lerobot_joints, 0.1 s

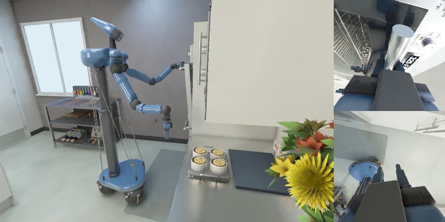R joints 41 28 68 1 -97 -41, 471 -545 64, 0 0 -100, 0 -100 0, 37. L joints 9 55 74 66 -63 44, 811 169 576, 70 -71 2, -2 1 100, 27. Torso joints 830. Base. Camera 356 -1757 663, 9 95 -30, 99 -11 -2
{"right_j1.pos": 41.0, "right_j2.pos": 28.2, "right_j3.pos": 68.4, "right_j4.pos": 0.6, "right_j5.pos": -97.1, "right_j6.pos": -40.7, "right_grip.pos": 39, "left_j1.pos": 9.3, "left_j2.pos": 54.9, "left_j3.pos": 74.0, "left_j4.pos": 66.4, "left_j5.pos": -62.8, "left_j6.pos": 43.7, "left_grip.pos": 29, "t1.pos": 830.2, "forward.pos": 0.0, "left.pos": 0.0, "turn_left.pos": 0.0}

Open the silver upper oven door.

{"right_j1.pos": 41.0, "right_j2.pos": 28.0, "right_j3.pos": 69.0, "right_j4.pos": 0.6, "right_j5.pos": -97.4, "right_j6.pos": -40.7, "right_grip.pos": 39, "left_j1.pos": 12.5, "left_j2.pos": 46.1, "left_j3.pos": 88.6, "left_j4.pos": 66.5, "left_j5.pos": -68.1, "left_j6.pos": 49.0, "left_grip.pos": 11, "t1.pos": 829.7, "forward.pos": -0.7, "left.pos": 0.0, "turn_left.pos": 0.0}
